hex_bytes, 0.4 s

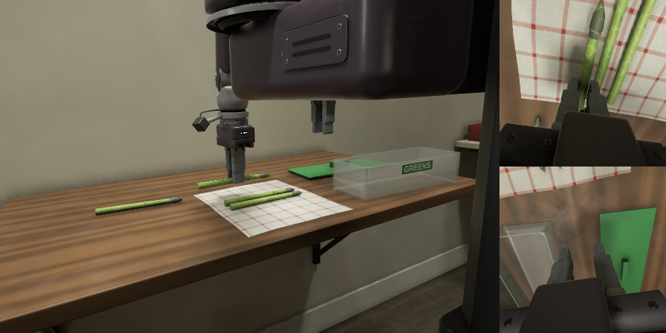R 186 101 875, -1 100 1, -48 -1 88, 30. L -40 192 761, -1 100 0, 49 0 -87, 14. Base. Camera 250, -1 22 98, 100 4 0

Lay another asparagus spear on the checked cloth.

7F8800802800800800AEBA4B7D592B7FD7FC81AE38800800800
